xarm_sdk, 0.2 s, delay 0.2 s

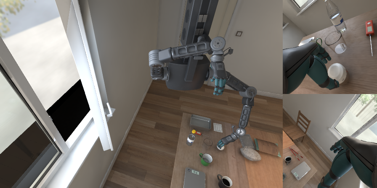R 458 29 894, 0 0 -100, 100 0 0, 96, tips 15 -12 123, 21 106 124, 4 106 125, -13 107 122. L 349 390 87, 0 0 -100, -26 97 0, 64, tips 15 -7 125, 21 -87 125, 4 -86 125, -13 -87 122. Camera 1129 -389 1435, -75 0 -67, 0 100 0
right.set_servo_cartesian([458.3, 29.3, 894.1, 180.0, -0.1, 90.0])
right.set_gripper_position(850)
right.move_thumb(14.9, -12.0, 123.1)
right.move_index(21.1, 105.6, 124.2)
right.move_middle(3.9, 106.3, 125.3)
right.move_ring(-12.6, 106.7, 121.6)
left.set_servo_cartesian([349.2, 389.7, 86.5, 179.8, 0.0, -164.8])
left.set_gripper_position(571)
left.move_thumb(15.2, -7.3, 124.5)
left.move_index(20.9, -87.4, 125.3)
left.move_middle(3.8, -86.1, 125.5)
left.move_ring(-12.6, -86.8, 121.7)

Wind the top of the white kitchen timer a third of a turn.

right.set_servo_cartesian([458.3, 29.5, 893.3, 180.0, -0.1, 90.1])
left.set_servo_cartesian([344.0, 406.9, 138.1, 179.8, 0.0, -164.8])
left.set_gripper_position(593)
left.move_thumb(15.4, -5.7, 124.5)
left.move_index(20.8, -87.5, 125.7)
left.move_middle(3.7, -88.0, 125.3)
left.move_ring(-12.6, -87.5, 121.6)
